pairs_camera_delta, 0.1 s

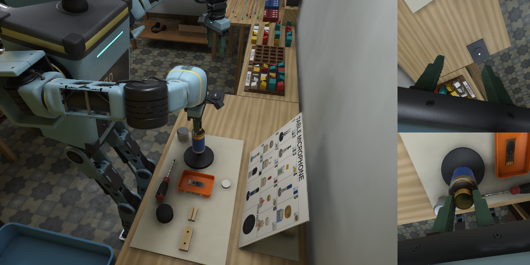R -4 -24 1004, 2 71 70, -22 69 -69, 29. L 69 -352 1080, 3 71 71, -60 -55 58, 60. Base. Camera 889, -2 -70 -71

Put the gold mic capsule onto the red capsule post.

R: position x=+0 y=-1 z=-1 rotation rx=-0.1 ry=+0.0 rz=+0.0 grip=+14 | L: position x=+0 y=+0 z=+1 rotation rx=+0.0 ry=+0.0 rz=+0.0 | base forward=+0 left=+0 turn_left=+0.0
